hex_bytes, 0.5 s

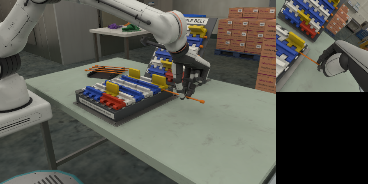R 164 341 820, -1 100 1, 70 0 71, 0, tips 21 55 176, 34 76 178, 10 76 178, -14 61 80, -31 60 72. Base. Camera 402, -1 37 93, 100 3 0

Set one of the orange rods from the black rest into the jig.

B38806813800800800FFF800800800800800800800800800800800800800800800800800800
